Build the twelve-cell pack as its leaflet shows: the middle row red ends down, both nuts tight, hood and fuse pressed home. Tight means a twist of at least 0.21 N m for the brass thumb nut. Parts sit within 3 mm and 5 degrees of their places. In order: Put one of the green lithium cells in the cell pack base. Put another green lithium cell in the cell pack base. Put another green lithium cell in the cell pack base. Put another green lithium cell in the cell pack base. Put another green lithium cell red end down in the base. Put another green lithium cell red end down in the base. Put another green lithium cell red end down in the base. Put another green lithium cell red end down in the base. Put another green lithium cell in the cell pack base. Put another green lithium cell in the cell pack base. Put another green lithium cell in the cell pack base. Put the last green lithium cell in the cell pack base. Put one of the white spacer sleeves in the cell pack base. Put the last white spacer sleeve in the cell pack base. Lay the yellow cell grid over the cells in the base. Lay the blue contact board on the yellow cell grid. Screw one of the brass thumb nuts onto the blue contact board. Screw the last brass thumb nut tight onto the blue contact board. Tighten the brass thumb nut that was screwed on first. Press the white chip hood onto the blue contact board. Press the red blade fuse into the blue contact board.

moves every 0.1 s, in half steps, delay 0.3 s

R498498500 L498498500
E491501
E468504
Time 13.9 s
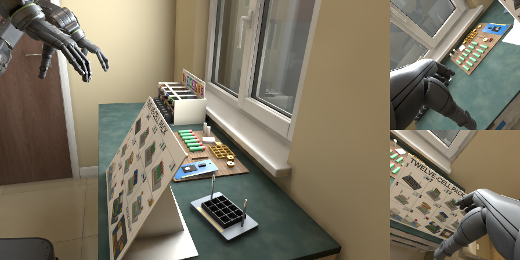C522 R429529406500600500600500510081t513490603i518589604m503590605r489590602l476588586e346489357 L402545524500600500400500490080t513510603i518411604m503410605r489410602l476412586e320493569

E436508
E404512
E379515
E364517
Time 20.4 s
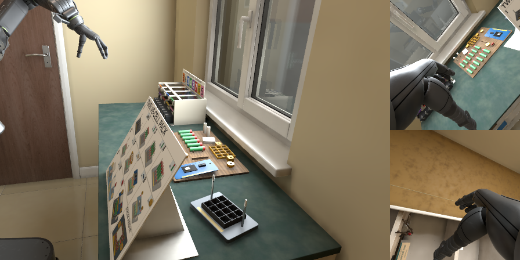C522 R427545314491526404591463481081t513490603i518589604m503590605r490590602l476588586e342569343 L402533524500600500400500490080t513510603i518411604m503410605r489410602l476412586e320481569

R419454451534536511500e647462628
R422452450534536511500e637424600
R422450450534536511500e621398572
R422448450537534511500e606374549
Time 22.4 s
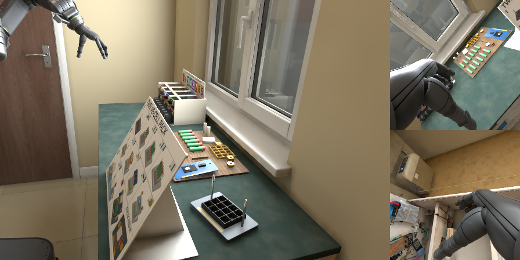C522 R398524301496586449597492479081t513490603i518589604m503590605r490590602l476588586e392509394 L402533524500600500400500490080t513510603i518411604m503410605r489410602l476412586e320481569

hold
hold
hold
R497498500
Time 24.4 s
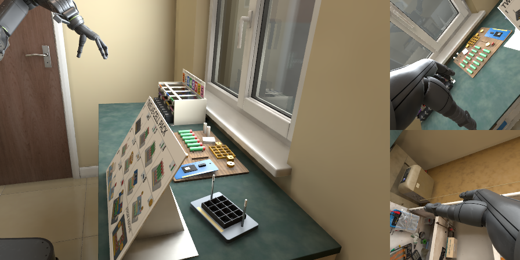C522 R399524302503587451598489486064t562531595i520607594m503609600r488601598l475590584e389501394 L402533524500600500400500490080t513510603i518411604m503410605r489410602l476412586e320481569

Rt496496504i495483513m500483511r499495504l499500499
Rt495483510i493456521m500442516r501462515l501482512
Rt485472510i494437515m501418488r504427499l509447511
Rt474466501i498447505m502435464r506429467l513435486
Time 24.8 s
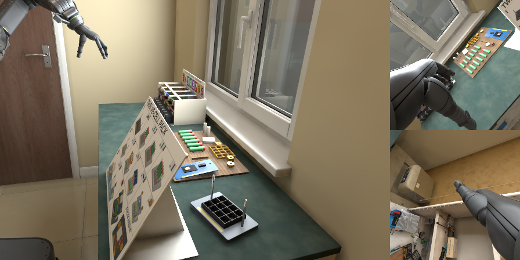C522 R399524302503587451598489486022t550585564i521614589m503626588r486617587l467603573e389501394 L402533524500600500400500490080t513510603i518411604m503410605r489410602l476412586e320481569

Rt474465493r504459459l511453468
Rt478465491i500488498r502489473l507483469
Rt480465492i499493498m500498494l503498487
Rt481465492m500499498r500500495l501500495
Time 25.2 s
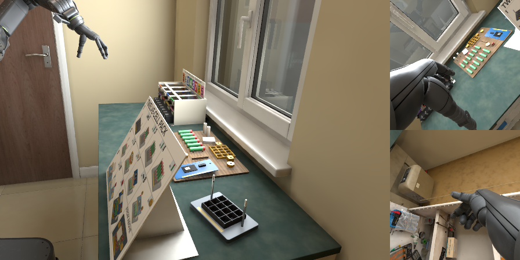C522 R399524302503587451598489486000t541573577i513554608m504540575r491537575l476539574e389501394 L402533524500600500400500490080t513510603i518411604m503410605r489410602l476412586e320481569

Rt480464491i499493498m500500497r500501496l500500497 B500499502
Rt490464487i498498499m500500497l500500498 B501497508
Rt495473495i498499499r500500499 B502494516
Ri496506502 B504490524
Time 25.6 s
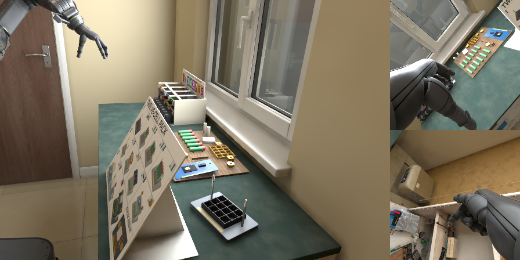C522 R399524302503587451598489486000t527573578i513546606m505536565r492534557l481532552e389501394 L402533524500600500400500490080t513510603i518411604m503410605r489410602l476412586e320481569

Rt496489500 B505486532
Rt496489501i495512503 B506483540
Ri495512503 B507480548
Rt496489502i495513502 B508478554
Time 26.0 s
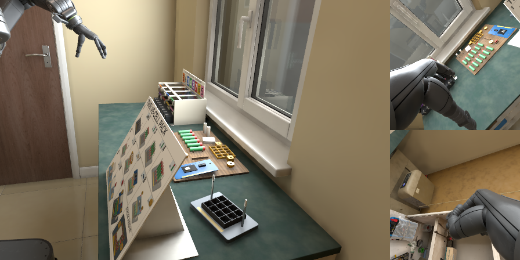C522 R409524305506587451599488491000t526546568i516531601m505536562r492534556l481532550e393501396 L400533527500600500401500485080t513510603i518411604m503410605r489410602l476412586e316481568

Rt496489502i494514504 B509476560
Ri494515502 B511473566
Rt497489503i494515501 B512471571
Rt498489503i494516501 B512470574
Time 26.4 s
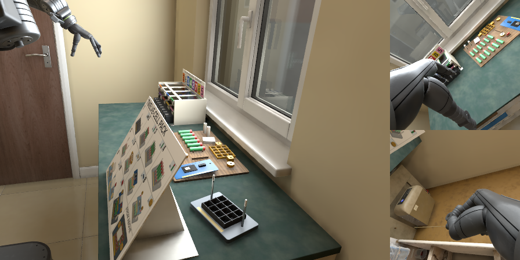C522 R436524315513587453599489506000t526545568i516530600m505536562r492534556l481532550e405501402 L392533533500600500405500470080t513510603i518411604m503410605r489410602l476412586e304481561

Rt497495500i496507500 B512469577
B513467579
Rt497500498 B513467581
Rt498501498 B513467582
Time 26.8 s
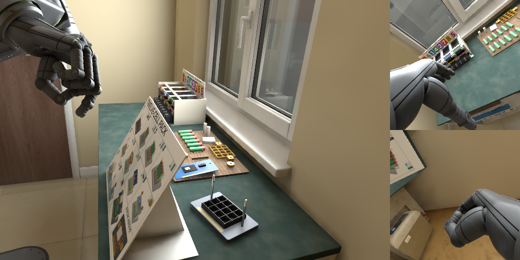C522 R470524337523587457595489528000t524535571i514544601m505536562r492534556l481532550e421501415 L380533540500600500414500450080t513510603i518411604m503410605r489410602l476412586e288481549

B513467581
Rt498501499 B513467579
Rt498501499 B513469577
Rt499501499 B512470574
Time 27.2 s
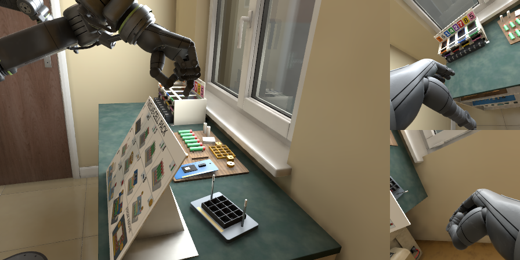C522 R502524370533587464585489551000t520535569i514545602m505536562r492534556l481532550e435501433 L365533544500600500429500430080t513510603i518411604m503410605r489410602l476412586e274481530

Rt499501499 B511471570
B511473566
B510476561
Rt500501500 B508478554
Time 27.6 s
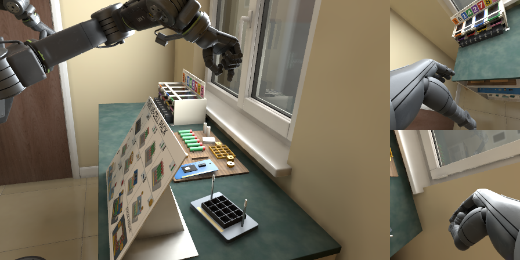C522 R524524407540587473571489569000t519536568i514545602m505536562r492534556l481532550e444501453 L350533545500600500447500415080t513510603i518411604m503410605r489410602l476412586e264481510

B507480547
B506483540
B505487532
B504490524
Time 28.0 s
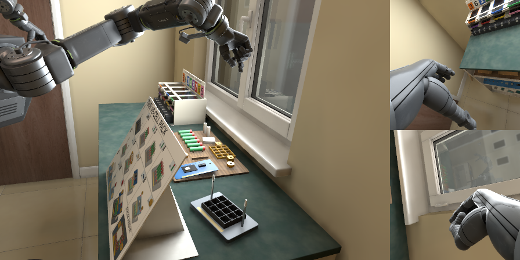C522 R535524439545587480558489581000t518537568i514545602m505536562r492534556l481532550e448501471 L339533543500600500463500407080t513510603i518411604m503410605r489410602l476412586e261481492

B502493516
B501497508
hold
hold
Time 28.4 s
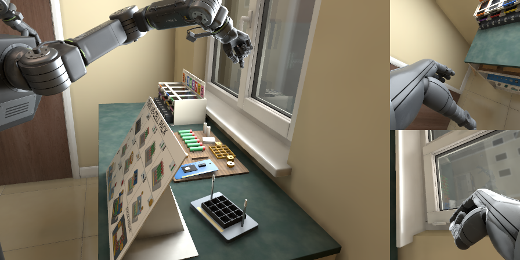C522 R538524455546587484550489586000t518537568i514545602m505536562r492534556l481532550e449501480 L333533542500600500472500404080t513510603i518411604m503410605r489410602l476412586e260481483

hold
hold
hold
R498526477501496504500e508484488
